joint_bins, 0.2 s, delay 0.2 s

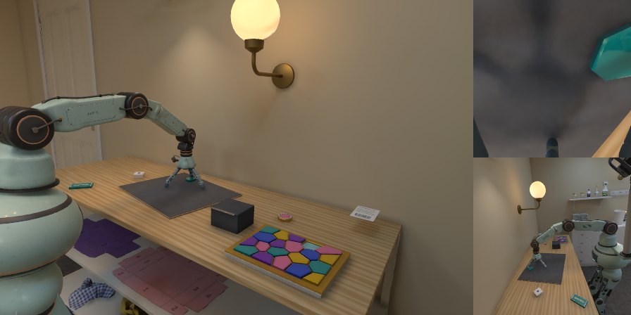R joints -4 73 46 0 56 33, 682 48 13, 2 0 -100, 88 -48 2, 142, tips 0 -104 133, 91 52 133, -91 53 134. Torso joints 321. Base. Camera -329 -978 493, 79 57 -23, 59 -81 2

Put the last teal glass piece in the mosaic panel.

130 120 145 129 119 125 255 128 128 128 128 128 128 128 128 128 128 128 128 128
